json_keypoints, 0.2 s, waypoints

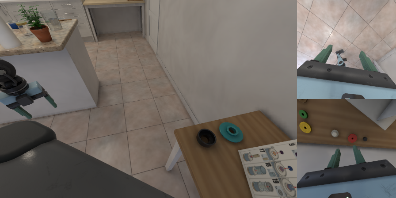R 383 -635 186, 8 -5 -100, 59 81 1, 39. L 299 574 149, 0 -1 -100, 87 -50 0, 85. Base. Head 22 48. Camera 191 30 556, 62 25 -74, 37 -93 0
{"right": {"points": [373.3, -629.0, 305.7, 365.5, -659.3, 186.1, 400.6, -611.3, 186.4]}, "left": {"points": [299.2, 574.7, 268.6, 344.4, 547.6, 148.7, 253.4, 600.3, 148.6]}, "base": [0.0, 0.0, 0.000], "head": [0.384, 0.836]}

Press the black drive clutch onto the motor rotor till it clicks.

{"right": {"points": [373.7, -629.3, 305.7, 366.0, -659.6, 186.1, 401.1, -611.6, 186.5]}, "left": {"points": [299.6, 574.1, 268.7, 344.6, 547.2, 148.6, 253.6, 599.9, 148.8]}, "base": [0.6, 7.6, 0.051]}
